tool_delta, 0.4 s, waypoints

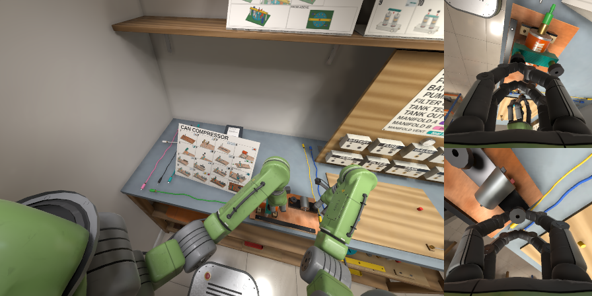R 449 699 269, 0 100 0, 81 0 59, 20, tips 17 -18 146, 18 18 146, -18 5 141, -18 -5 141. L 222 626 255, 26 97 1, 0 -1 100, 0, tips 18 4 145, 18 -5 146, -18 -5 146, -18 5 146. Base. Camera 768, 0 74 67, 100 0 0

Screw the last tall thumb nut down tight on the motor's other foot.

R500500500500500504480t501511496i498485494m500491495r500509496 L501500500501500499500t500483492i500527486m500524486r500476486 B500500500
